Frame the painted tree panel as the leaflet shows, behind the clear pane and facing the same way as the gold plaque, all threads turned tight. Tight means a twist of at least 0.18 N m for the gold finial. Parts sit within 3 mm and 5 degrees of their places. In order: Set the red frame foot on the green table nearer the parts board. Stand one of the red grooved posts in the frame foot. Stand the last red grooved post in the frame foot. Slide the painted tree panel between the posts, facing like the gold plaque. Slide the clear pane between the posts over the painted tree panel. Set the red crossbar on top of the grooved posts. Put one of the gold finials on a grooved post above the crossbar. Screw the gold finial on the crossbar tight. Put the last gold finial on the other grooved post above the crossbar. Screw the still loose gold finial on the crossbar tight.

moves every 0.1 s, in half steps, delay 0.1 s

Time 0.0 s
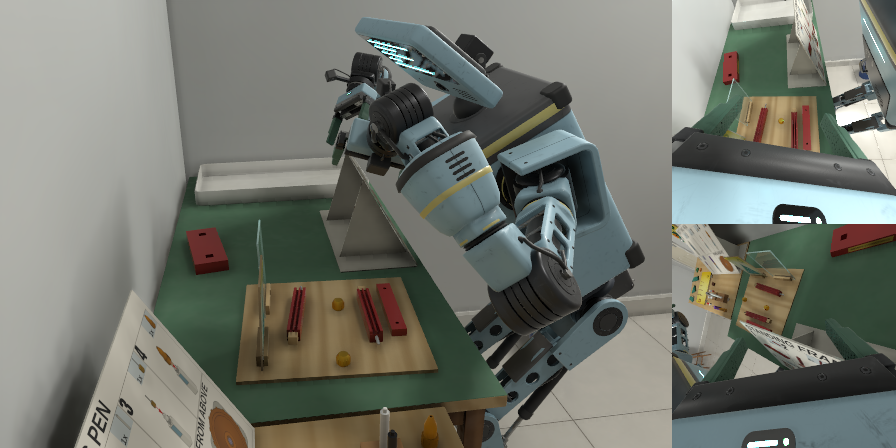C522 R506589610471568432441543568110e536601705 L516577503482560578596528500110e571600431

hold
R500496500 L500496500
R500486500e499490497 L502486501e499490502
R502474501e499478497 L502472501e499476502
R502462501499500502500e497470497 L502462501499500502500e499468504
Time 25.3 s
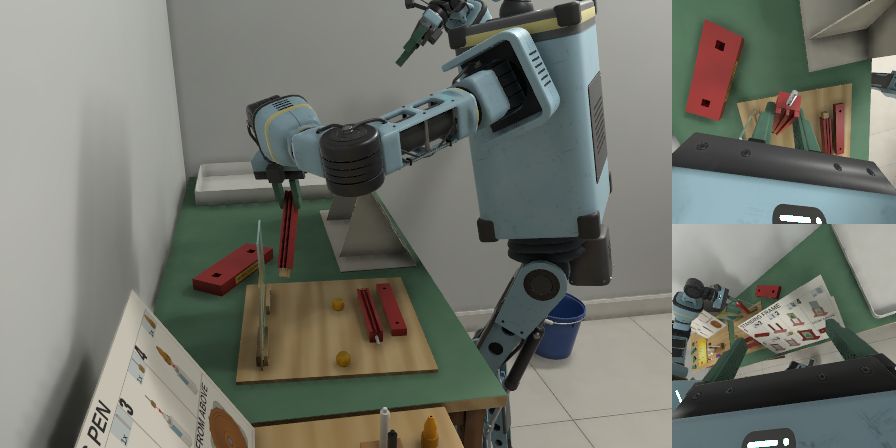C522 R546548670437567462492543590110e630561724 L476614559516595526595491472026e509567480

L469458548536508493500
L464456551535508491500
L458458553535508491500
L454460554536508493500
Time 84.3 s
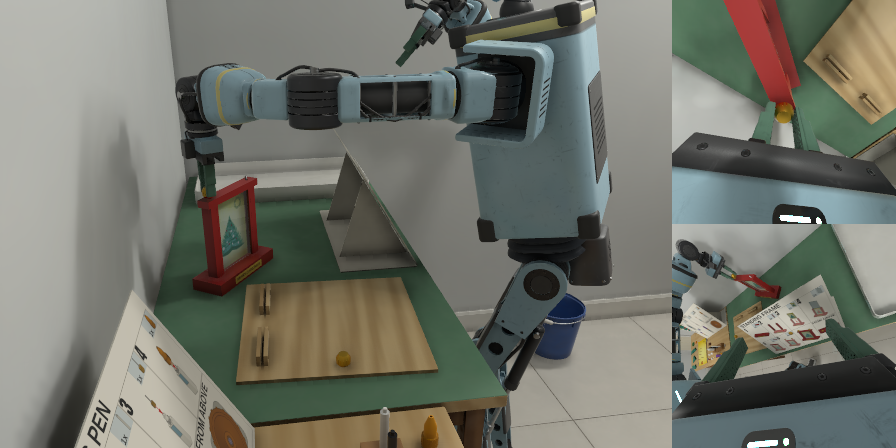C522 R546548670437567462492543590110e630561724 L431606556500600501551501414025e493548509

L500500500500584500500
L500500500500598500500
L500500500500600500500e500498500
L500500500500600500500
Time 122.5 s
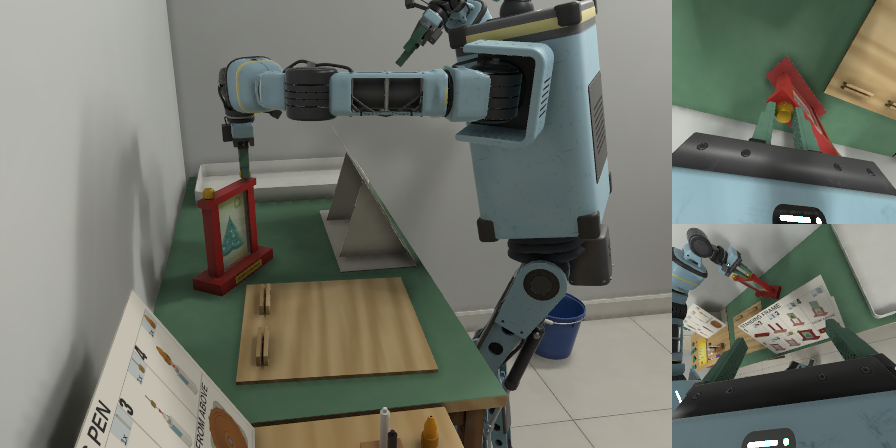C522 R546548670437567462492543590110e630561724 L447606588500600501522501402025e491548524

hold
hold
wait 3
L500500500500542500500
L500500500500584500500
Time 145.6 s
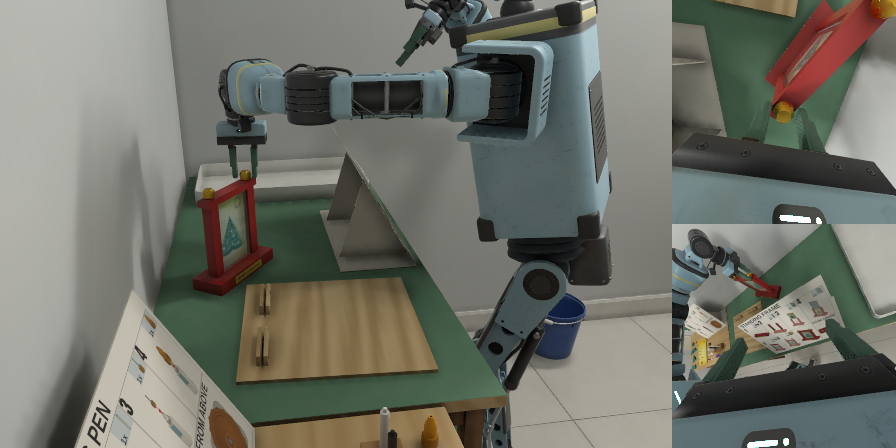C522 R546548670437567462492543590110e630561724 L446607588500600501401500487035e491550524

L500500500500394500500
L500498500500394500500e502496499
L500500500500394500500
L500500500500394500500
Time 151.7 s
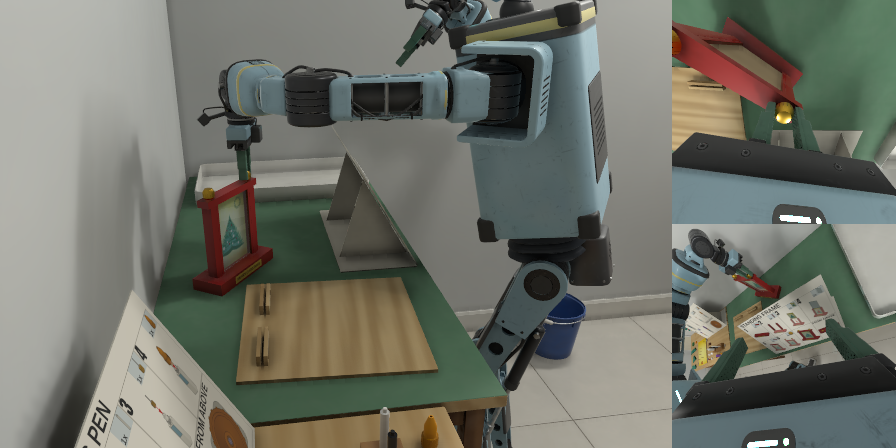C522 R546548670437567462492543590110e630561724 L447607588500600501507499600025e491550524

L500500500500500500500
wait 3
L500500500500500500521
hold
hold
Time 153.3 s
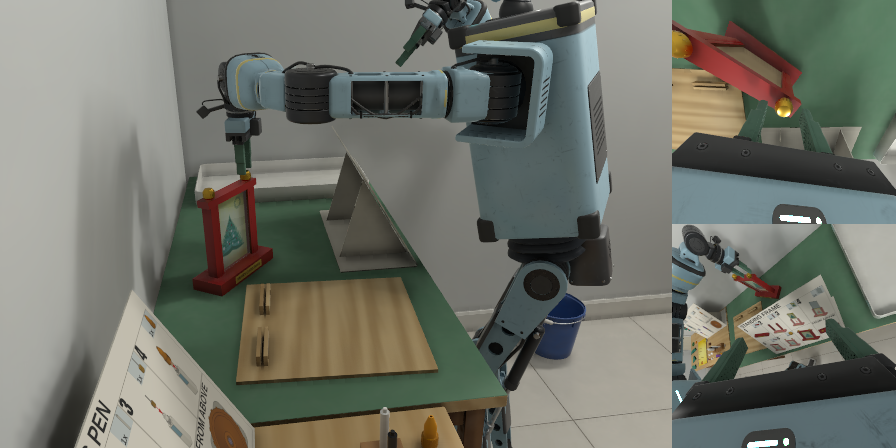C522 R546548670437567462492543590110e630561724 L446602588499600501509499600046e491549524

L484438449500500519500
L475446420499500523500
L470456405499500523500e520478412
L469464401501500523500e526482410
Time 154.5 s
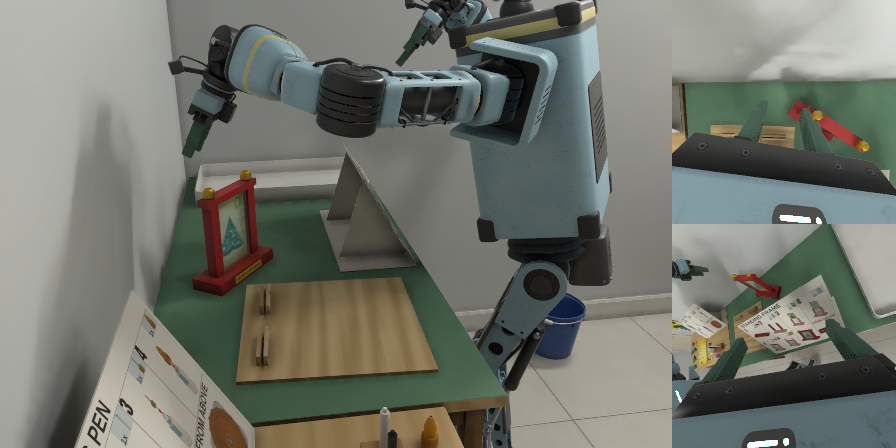C522 R546548670437567462491543590110e630561724 L430576531453588500507504600046e508543478

L492486473
L498496492
hold
hold
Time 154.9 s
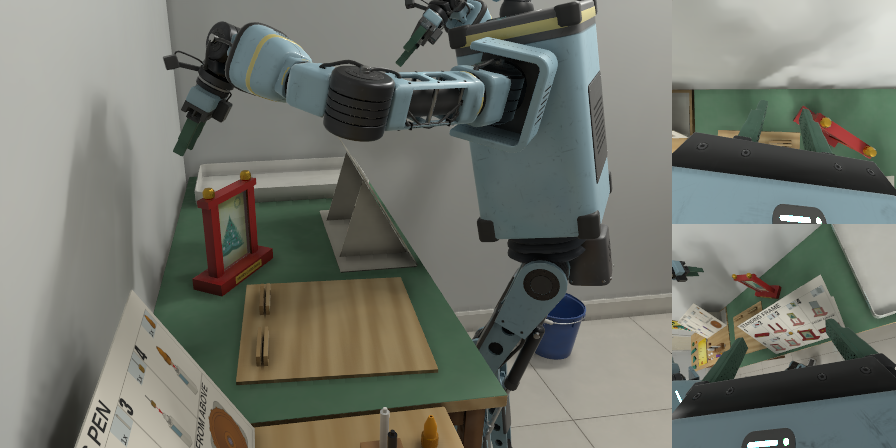C522 R546548671437567462492543590110e630561724 L428574526450586499506504600046e511543474

hold
hold
hold
hold
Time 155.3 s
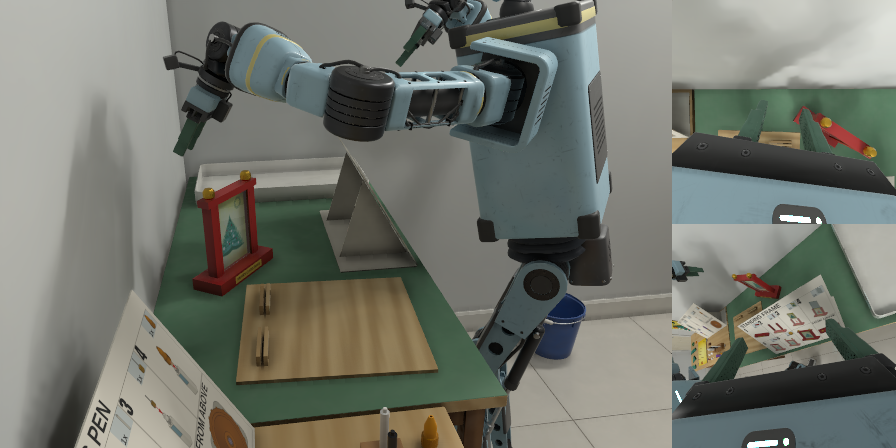C522 R546548670437567462492543590110e630561724 L428574526450587499506504600046e511543474

hold
hold
hold
hold
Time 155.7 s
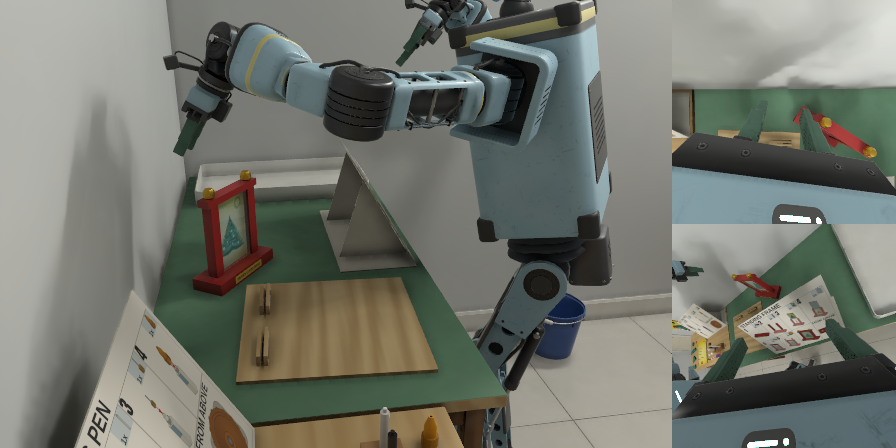C522 R546548670437567462492543590110e630561724 L428574526450587499506504600046e511543474

done
